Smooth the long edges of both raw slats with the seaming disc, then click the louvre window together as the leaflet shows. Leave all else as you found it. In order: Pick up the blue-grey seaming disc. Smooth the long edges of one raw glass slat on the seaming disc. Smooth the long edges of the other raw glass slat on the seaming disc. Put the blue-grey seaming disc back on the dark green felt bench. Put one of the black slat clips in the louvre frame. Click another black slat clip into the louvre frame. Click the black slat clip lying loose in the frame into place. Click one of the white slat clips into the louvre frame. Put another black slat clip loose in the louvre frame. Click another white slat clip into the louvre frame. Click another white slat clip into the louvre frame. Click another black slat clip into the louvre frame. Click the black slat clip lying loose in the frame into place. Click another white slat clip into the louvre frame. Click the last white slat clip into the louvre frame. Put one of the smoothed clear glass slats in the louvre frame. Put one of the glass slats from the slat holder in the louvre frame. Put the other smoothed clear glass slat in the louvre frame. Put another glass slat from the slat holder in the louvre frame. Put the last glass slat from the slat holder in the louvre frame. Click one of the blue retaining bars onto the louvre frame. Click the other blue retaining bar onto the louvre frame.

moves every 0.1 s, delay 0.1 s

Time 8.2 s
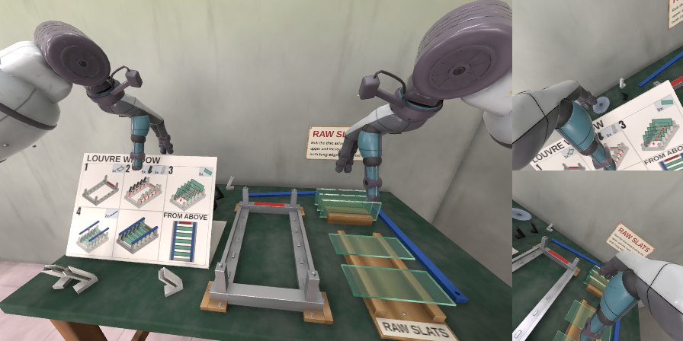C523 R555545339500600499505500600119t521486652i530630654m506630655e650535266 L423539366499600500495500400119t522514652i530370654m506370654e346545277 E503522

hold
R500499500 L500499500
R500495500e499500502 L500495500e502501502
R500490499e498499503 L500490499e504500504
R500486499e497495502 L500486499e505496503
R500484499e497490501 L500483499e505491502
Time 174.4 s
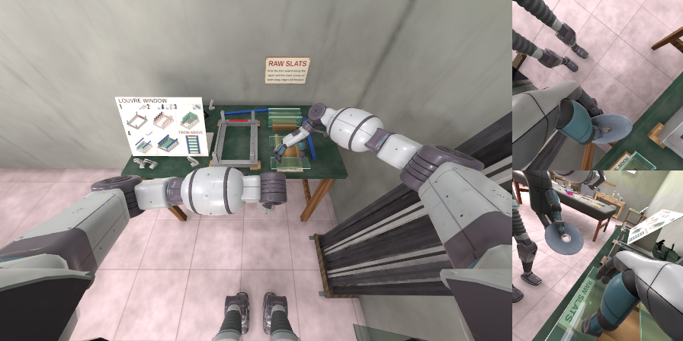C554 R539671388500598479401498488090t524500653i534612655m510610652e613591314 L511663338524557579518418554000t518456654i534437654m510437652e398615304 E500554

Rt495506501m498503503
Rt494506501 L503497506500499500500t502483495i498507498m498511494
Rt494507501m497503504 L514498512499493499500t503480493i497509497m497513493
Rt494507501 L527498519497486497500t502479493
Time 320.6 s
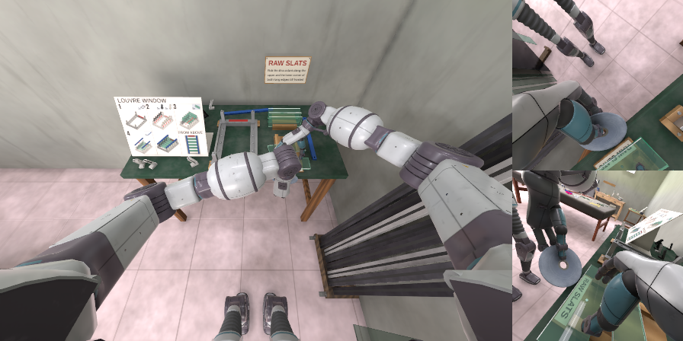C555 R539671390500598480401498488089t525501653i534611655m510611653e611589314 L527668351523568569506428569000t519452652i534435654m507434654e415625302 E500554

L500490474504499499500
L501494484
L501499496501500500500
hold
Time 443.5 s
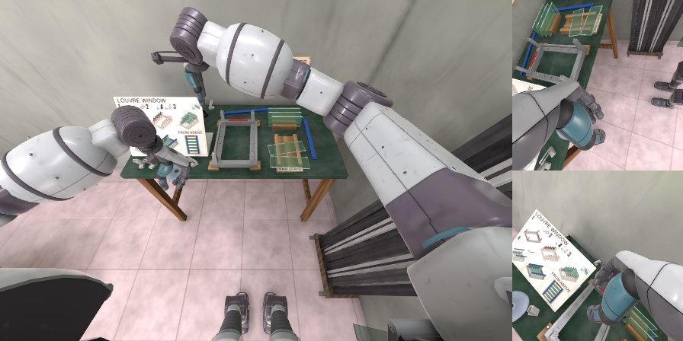C555 R442595400500600499469501595046t522525653i534591655m509591654e557566339 L418635327467587462446450433022t521463653i533421655m509421654e338584253 E500554

L504489495506483495500
L503493496504489497500
hold
hold
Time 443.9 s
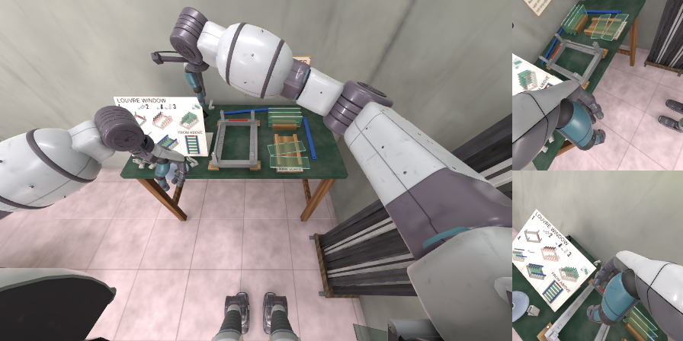C555 R442595400500600499469501595046t522525653i534591655m509591654e557566339 L420631325479590463457457420022t521463653i533421655m509421654e335581249 E500554

hold
hold
hold
R501498500
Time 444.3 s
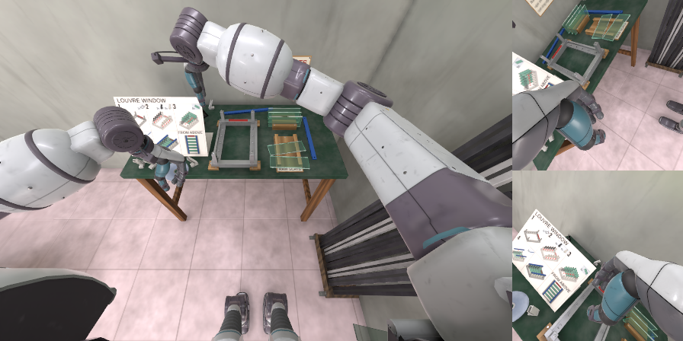C555 R442595400500600499469501595046t522525653i534591655m509591654e557566339 L420631325479591463457458420022t521463653i533421655m509421654e335580249 E500554

R501498500
hold
hold
hold
B504502500
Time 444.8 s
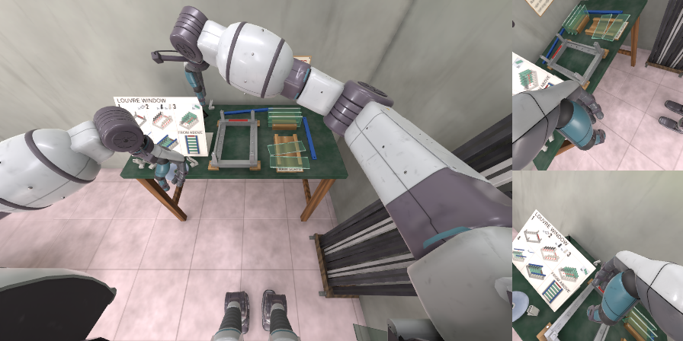C555 R442594400500600499469501595046t522525653i534591655m509591654e557566339 L420631325479591463457458420022t521463653i533421655m509421654e335581249 E500554

B514506500
B526511500
B538517500
B547521500
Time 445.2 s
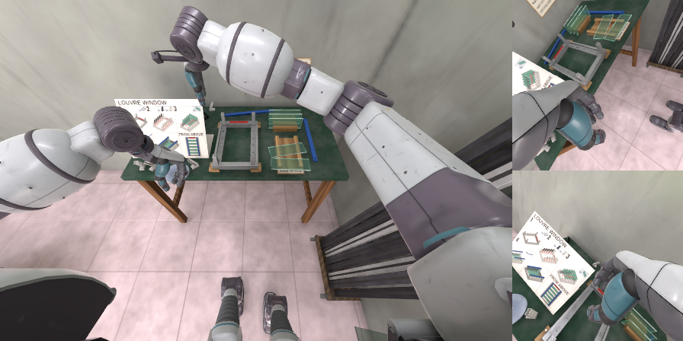C554 R442593401500600500469500595046t522525653i534591655m509591654e555566343 L420631326479591464457458420022t521463653i533421655m509421654e333581253 E500554

B555525500
B560527501
B562528501
B562527500
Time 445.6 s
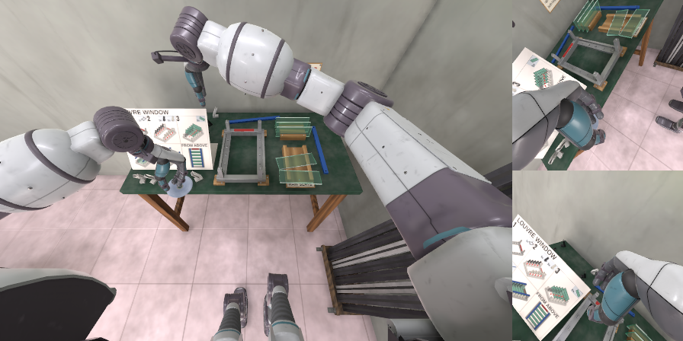C555 R442594400500600499469500595046t522525653i534591655m509591654e556566342 L420631325479591463457458420022t521463653i533421655m509421654e333580252 E500554

B559526500
B554524500
B547521501
B538517500
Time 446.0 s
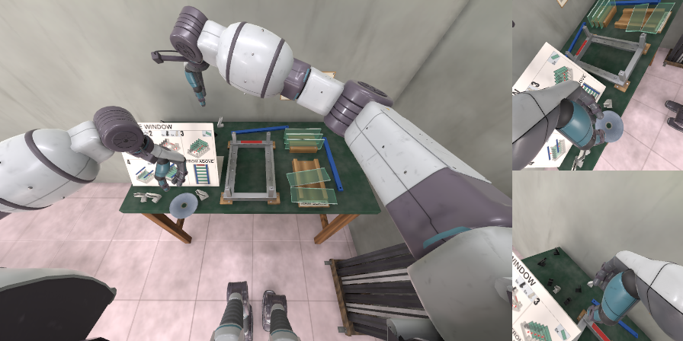C555 R442595400500600499469501595046t522525653i534591655m509591654e556566340 L420632325479590463457457420022t521463653i533421655m509421654e334580250 E500554

L501498497 B526512500
B514506500
hold
hold
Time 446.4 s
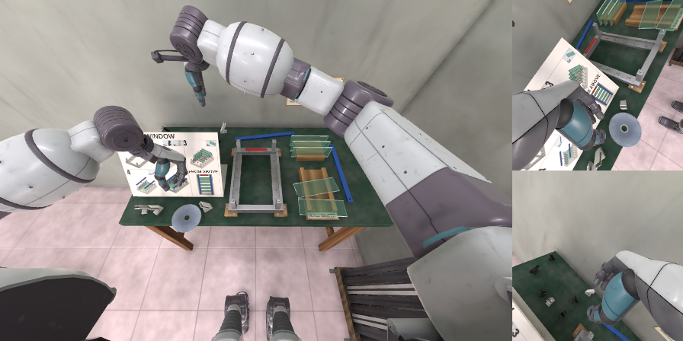C555 R442595400500600499469501595046t522525653i534591655m509591654e558566338 L421632325479590463457457420022t521463653i533421655m509421654e336580248 E500555

hold
hold
hold
hold
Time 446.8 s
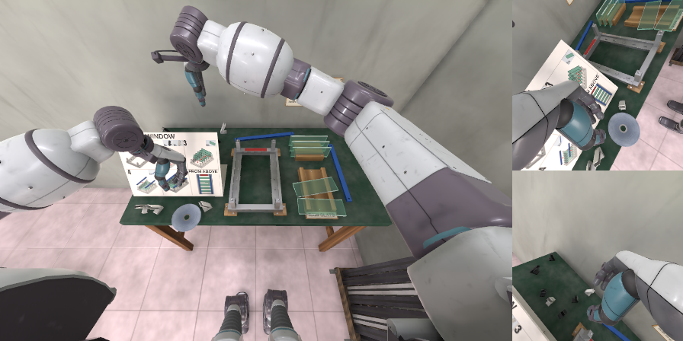C555 R442594401500600500469500595046t522525653i534591655m509591654e557566340 L420631325479591463457458420022t521463653i533421655m509421654e335581249 E500554

hold
hold
hold
hold
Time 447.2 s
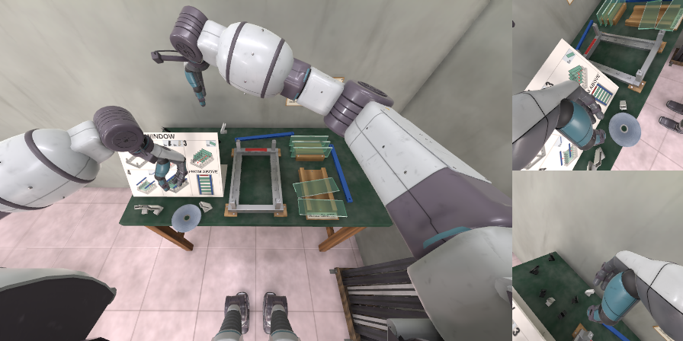C555 R442594400500600499469501595046t522525653i534591655m509591654e557566339 L420631325479591463457458420022t521463653i533421655m509421654e335580249 E500554

L490484510t500502500i500498500m500498500
L481468521
L475460533
R499502497 L476465537
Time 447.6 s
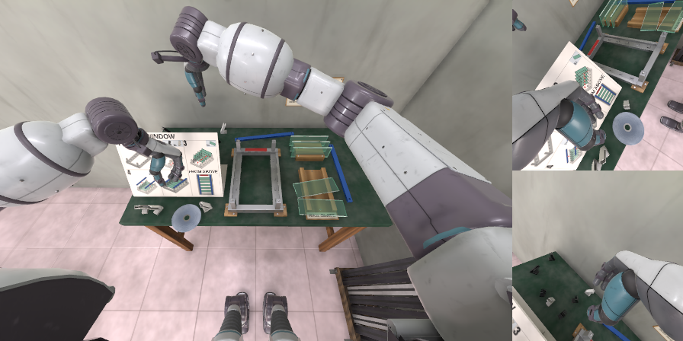C555 R442594400500600499469500595046t522525653i534591655m509591654e557566339 L415623330479591464457458420025t521465653i533419655m509419654e335577251 E500554

R495513481500502500500 L476467541
R489523463500503500500 L476468542
R486529451500504500500 L475468541
R485526448500504500500e494519495 L475467541
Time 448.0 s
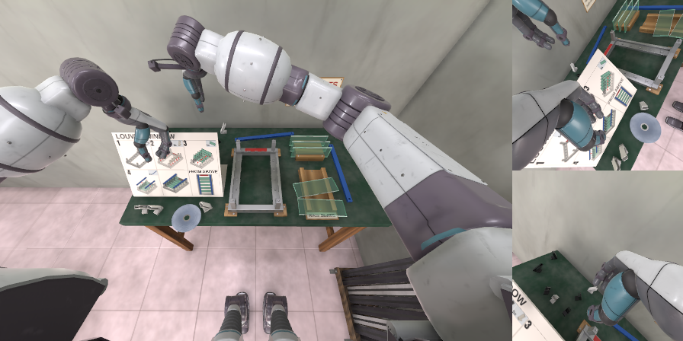C555 R439601390500600499472500596046t522525653i534591655m509591654e557572337 L405610347480591463457458420025t521465653i533419655m509419654e338577261 E500554

R484520446500505499500e490514496 L476467541
R484515444500505499500e485512497 L478470538
R483510443499504499500e481513497 L486481525
R483508443499504499500e479513497
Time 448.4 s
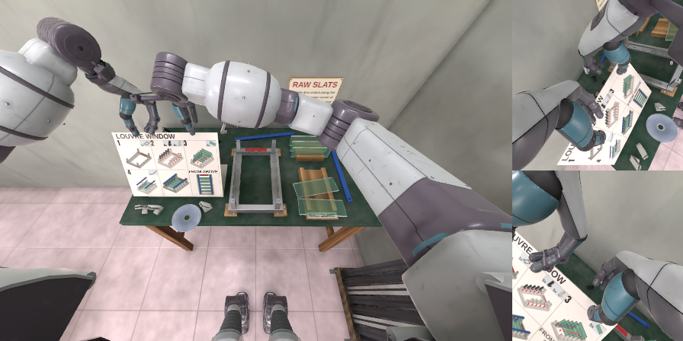C555 R434608371500600500478499597046t522525653i534591655m509591654e554577336 L397598361480591463457458420025t521465653i533419655m509419654e341576270 E500554

R483510444499504500500e476514495
R484519446499504499500e478506497
R487532454499504499500e482503498
R489542464500505499500e484510495
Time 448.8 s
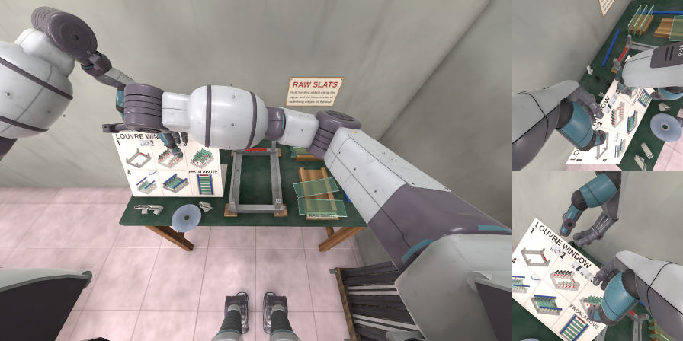C555 R427614346500600500484500599046t522525653i534591655m509591654e544581335 L395596363479591463457458420025t521465653i533419655m509419654e342576272 E500554

R491552471499505500500e487525490
R492554475499504500500e488530487
R494554477500504499500e490531485
R493554476500504500500e489530484
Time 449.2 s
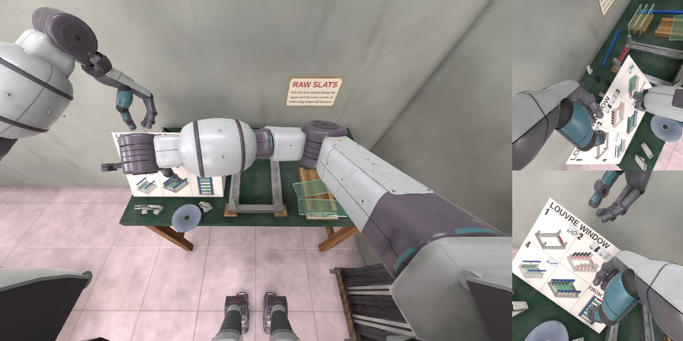C555 R424635334500600499490501600046t522525653i534591655m509591654e539592329 L395596363479590463457457420025t521465653i533419655m509419654e342576272 E500554

R493554476500504500500e490537479
R494555478500504500500e491542475
R495556481500504500500e494553465
R496553485500504500500e497550463
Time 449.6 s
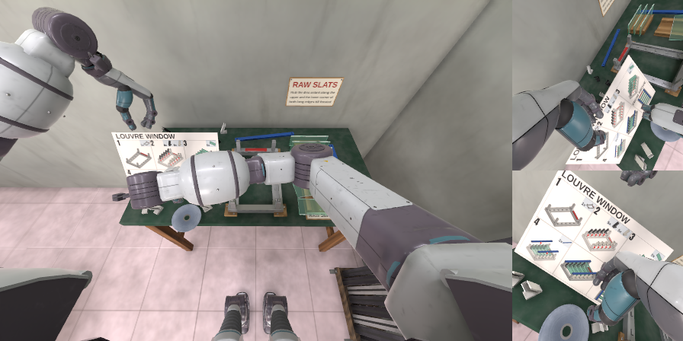C555 R422657325501600499496501600046t522525653i534591655m509591654e535609319 L395596363479591463457458420025t521465653i533419655m509419654e342576272 E500554

R498535490e499532475 L500500500
R499513496
R500501500
hold
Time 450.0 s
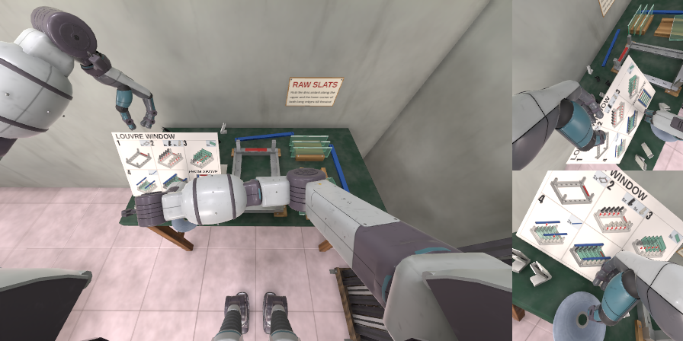C555 R421669322501600499499501600046t522525653i534591655m509591654e535617313 L395596363479591463457458420025t521465653i533419655m509419654e342576272 E500554

hold
hold
R501508501e503511491 L505493482
R501516501501500500500e504519483 L510487464
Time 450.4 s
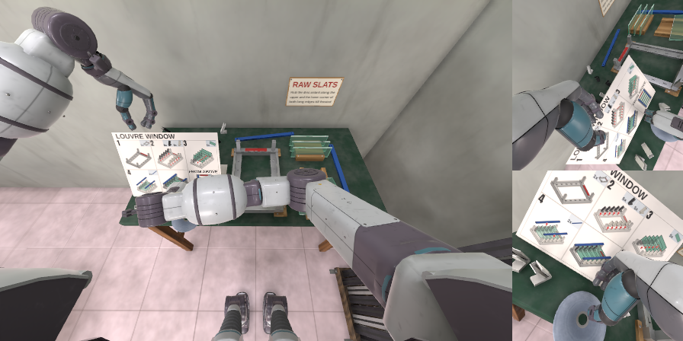C555 R421669321500600499499501600046t522525653i534591655m509591654e535617313 L395596363479591463457458420025t521465653i533419655m509419654e342576272 E500554

R502519500e504518485 L512483454
R500515499e503509492 L512483453
R500514500 L512485454499499499500
R500512501t500502500i500498500m500499500 L511489455
